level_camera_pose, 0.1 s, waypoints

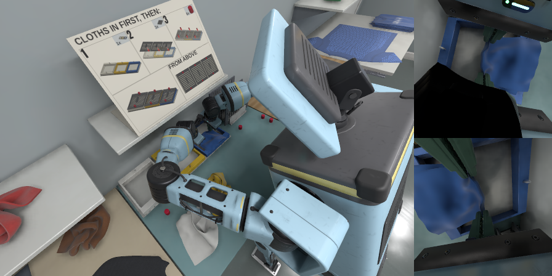R -51 759 714, -9 97 24, -70 -24 67, 4. L -112 760 646, 16 88 45, 70 22 -68, 3. Base. Camera 821, -7 76 65, 100 9 0
R487690429491597524430476567004 L472690412516588545570522432003 B500500500

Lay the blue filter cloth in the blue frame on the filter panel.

R487690429490597524430476567002 L471691412515588546570523433000
